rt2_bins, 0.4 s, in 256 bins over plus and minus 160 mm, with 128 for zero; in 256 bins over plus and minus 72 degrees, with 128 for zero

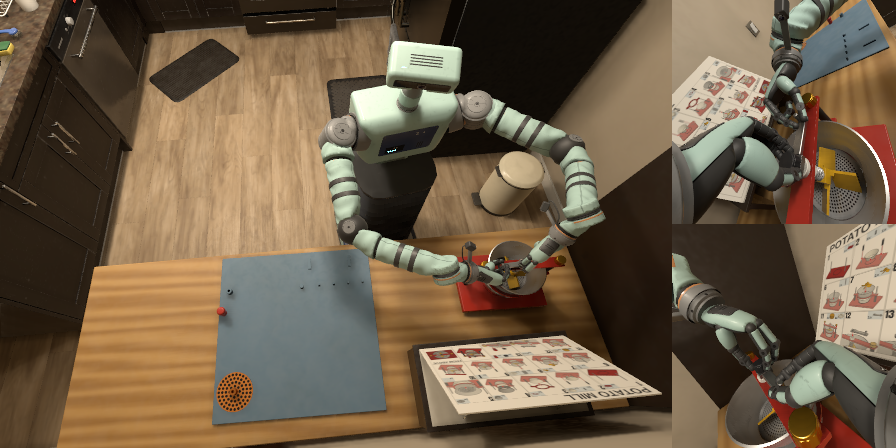R 579 141 217, -42 81 -40, 89 45 0, 0, tips 13 31 105, 13 48 105, 5 37 62. L 587 204 225, 0 0 -100, -56 83 0, 19, tips 13 -23 105, 18 -54 106, 3 -56 105. Base. Camera 791 -400 1207, -42 9 -90, 24 97 -1

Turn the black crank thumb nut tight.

0 128 128 128 128 128 128 255 128 128 128 128 128 128 128 128 128 129 128 128 128 128 61 235 128 131 128 128 126 129 128 126 129 128 128 128
